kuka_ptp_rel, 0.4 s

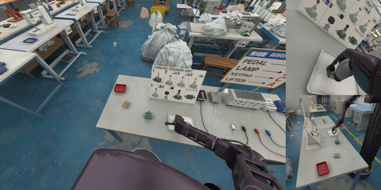R joints 41 31 -97 83 1 -53 97, 448 -108 34, 0 0 -100, 100 -5 0, 9, tips 13 24 104, 13 55 105, 6 37 57, -8 34 52, -17 33 47. Torso joints 871. Base. Camera 117 25 781, 52 21 -82, 37 -93 0

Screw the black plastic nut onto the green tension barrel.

PTP_REL {A1 6.30, A2 -1.59, A3 -3.26, A4 10.15, A5 4.57, A6 -4.67, A7 -6.96}
GRIP(0.0)
SET_middle({middle_x 0.1, middle_y 0.1, middle_z -2.5})
SET_ring({ring_x 0.1, ring_y 0.0, ring_z -1.5})
SET_little({little_x -0.7, little_y -0.1, little_z -2.1})
